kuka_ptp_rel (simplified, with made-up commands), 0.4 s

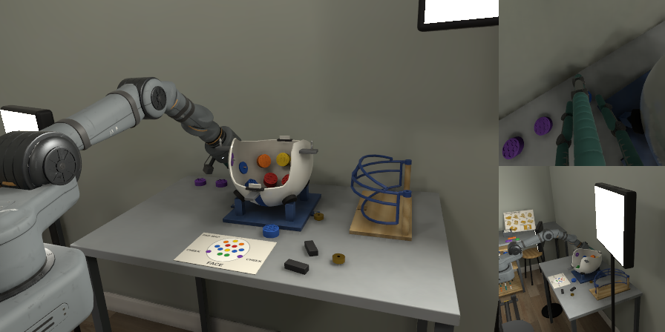R joints -22 23 69 51 -47 24 17, 900 -19 60, 66 -24 -71, 3 -93 35, 61. Torso joints 671. Base. Camera -196 -488 437, 88 38 -29, 38 -92 -7

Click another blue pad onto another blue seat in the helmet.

PTP_REL {A1 2.90, A2 -3.38, A3 4.93, A4 -5.64, A5 0.28, A6 0.90, A7 -0.53}
